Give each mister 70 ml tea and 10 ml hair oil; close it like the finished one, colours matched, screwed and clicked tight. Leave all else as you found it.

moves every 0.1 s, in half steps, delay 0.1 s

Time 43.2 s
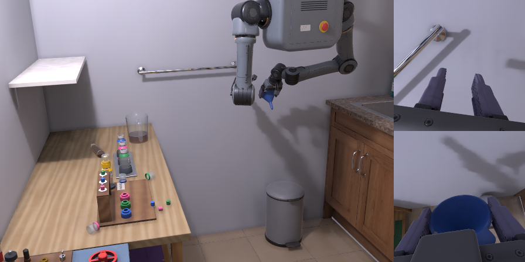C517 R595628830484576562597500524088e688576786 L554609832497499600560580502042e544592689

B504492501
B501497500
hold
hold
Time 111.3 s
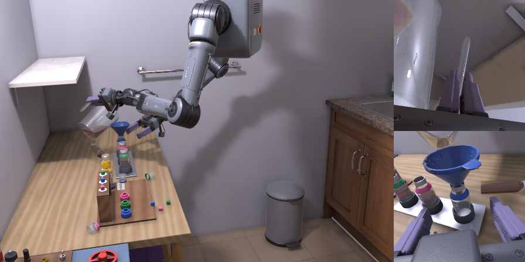C517 R411644717427531439436500577094e519576782 L374592681408514536470414458009e481584592

hold
hold
hold
hold
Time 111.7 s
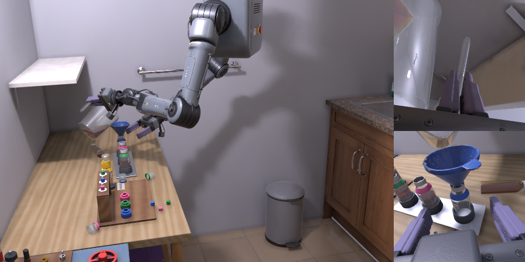C517 R411644716427531439436500577094e519576782 L374592681408514536470414458009e481584592

hold
hold
hold
hold
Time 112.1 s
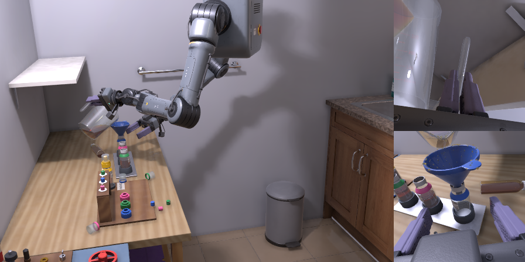C517 R411643716427531439436500577094e519576782 L374592681408514536470414458009e481584592

hold
hold
hold
hold
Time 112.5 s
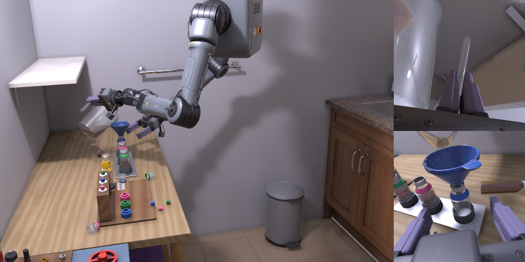C517 R411644716427531439436500577094e519576782 L374592681408514536470414458009e481584592

hold
hold
hold
L501498502498500501500
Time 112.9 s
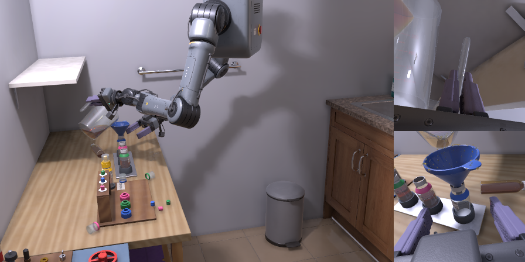C517 R411644716427531439436500577094e519576782 L374592681408514536470414458009e481584592

hold
L501500502499500503500
L501500502
L502500503497500502500
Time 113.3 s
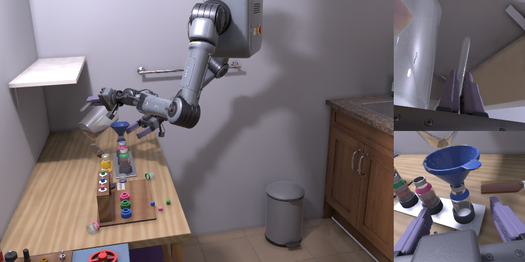C517 R411643716427531439436500577094e519576782 L374593681408513536471413459009e481584593

L503498505495500503500
L503498505496500505500
L505500504498500504500
L505498504498500504500
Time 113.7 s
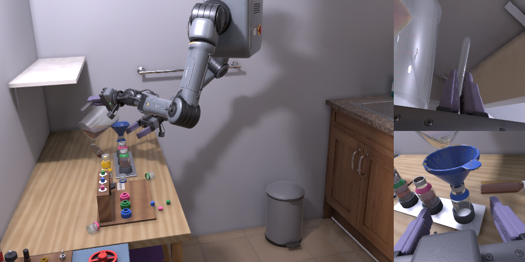C517 R411643716427531439436500577094e519576782 L375593682407512536474412462009e481585594

L506494506496500505500
L503492505496500505500
L503492505496500505500
L503494505
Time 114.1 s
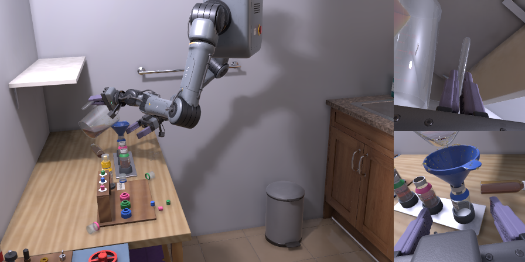C517 R411644716427531439436500577094e519576782 L376592683407511535476410464009e481585594

L502496503498500501500
L501496502498500501500
hold
L501498502499500503500
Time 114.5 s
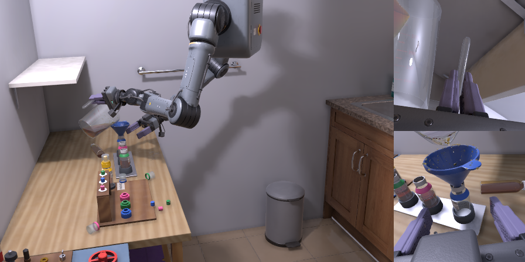C517 R411643716427531439436500577094e519576782 L376591684407510535477409466009e481585595

L501498502
hold
L500498500
hold
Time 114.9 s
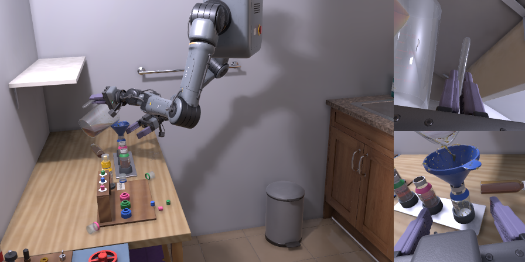C517 R411644716427531439436500577094e519576782 L376591684407509535478408466009e481585595

L500498500
L500498500498500501500
hold
hold
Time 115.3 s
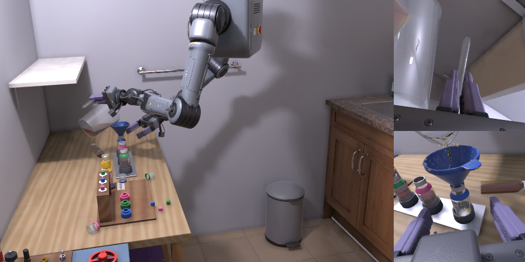C517 R411644716427531439436500577094e519576782 L376591684407510535478408467009e481585595

hold
L501498502
hold
hold
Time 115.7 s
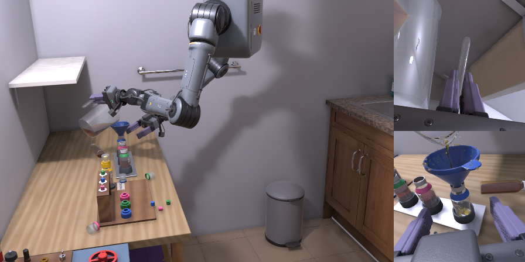C517 R411643716427531439436500577094e519576782 L377591684407509535478408467009e481585595

L500498500
hold
L500498500498500501500
hold
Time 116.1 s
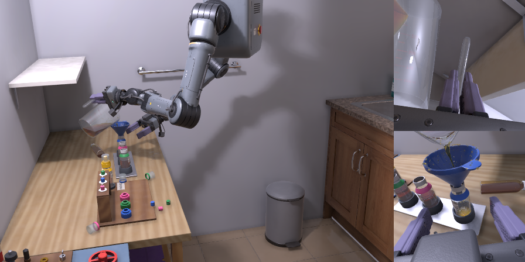C517 R411643716427531439436500577094e519576782 L377590684407509535478408467009e481585595

L498496501
L498496501501500502500
hold
hold
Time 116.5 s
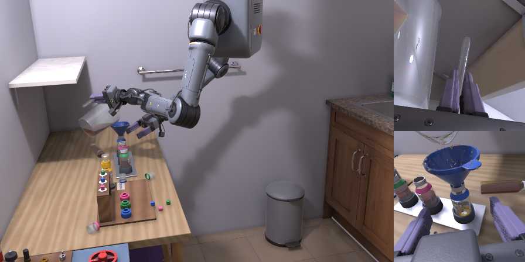C517 R411643716427531439436500577094e519576782 L376590684407509535479408468009e481585595

hold
L500500500
hold
hold
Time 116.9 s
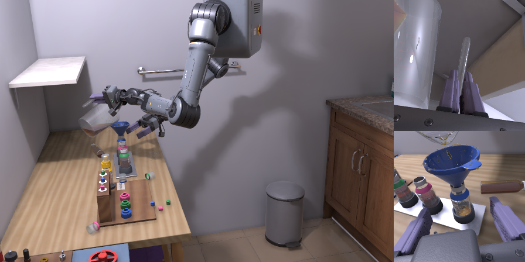C517 R411643716427531439436500577094e519576782 L377590684407509535479408468009e481585595

L500498500
hold
hold
L501498502498500501500
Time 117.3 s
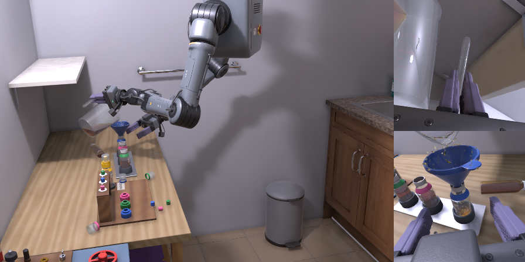C517 R411643716427531439436500577094e519576782 L377590684407509535479408468009e481585595

L501496502
L501496502
hold
hold
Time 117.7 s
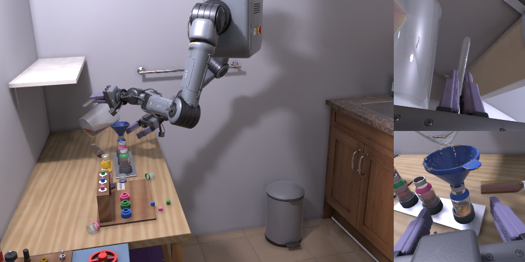C517 R411643716427531439436500577094e519576782 L377590684407509535479407468009e481585595

hold
hold
hold
hold
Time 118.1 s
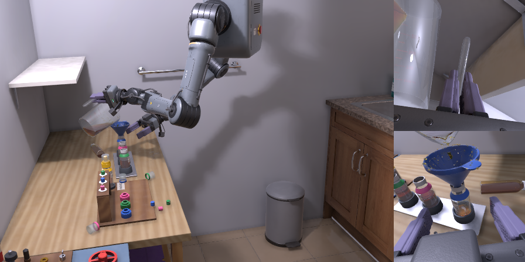C517 R411643716427531439436500577094e519576782 L377590685407509535479407468009e481585595

L500498500499500503500
L501498502
L501498502498500501500
hold
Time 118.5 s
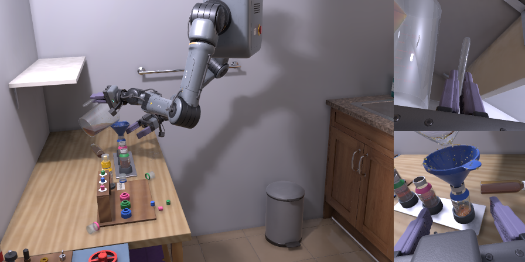C517 R411644716427531439436500577094e519576782 L377590685407508535480407469009e481585596

L500496500
hold
hold
hold
